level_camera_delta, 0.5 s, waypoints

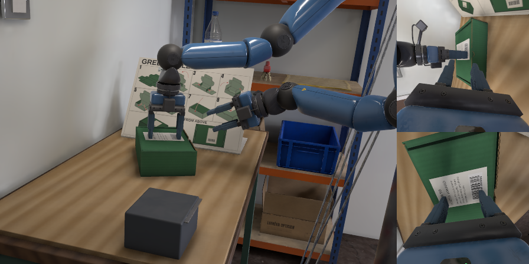R -75 340 1098, -3 100 -1, 98 3 21, 72. L 67 285 1092, -88 42 21, 41 91 -9, 40. Base. Camera 437, 2 28 96, 100 -7 0

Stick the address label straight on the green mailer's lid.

R492506538499500500500 L500500501500501499500 B500500500
